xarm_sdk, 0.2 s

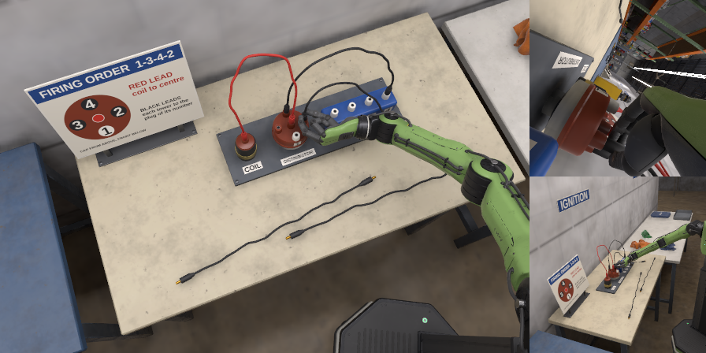R 501 -632 123, 84 -54 -6, 54 84 8, 11, tips 10 33 124, 22 59 125, 8 60 126, -10 43 56. Base. Camera 542 -81 1242, 4 -31 -95, -99 -12 0
arm.set_servo_cartesian([500.6, -631.8, 123.1, 126.0, 84.1, 93.4])
arm.set_gripper_position(102)
arm.move_thumb(10.2, 32.9, 123.8)
arm.move_index(21.8, 58.7, 125.4)
arm.move_middle(7.6, 60.1, 125.5)
arm.move_ring(-9.8, 43.1, 56.0)
base.move(0.0, 0.0, 0.0)

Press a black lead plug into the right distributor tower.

arm.set_servo_cartesian([499.7, -631.1, 125.8, 131.0, 84.6, 99.4])
arm.set_gripper_position(138)
arm.move_thumb(10.2, 30.9, 123.8)
arm.move_index(20.8, 61.7, 125.4)
arm.move_middle(8.6, 63.1, 125.5)
arm.move_ring(-9.8, 43.2, 56.0)
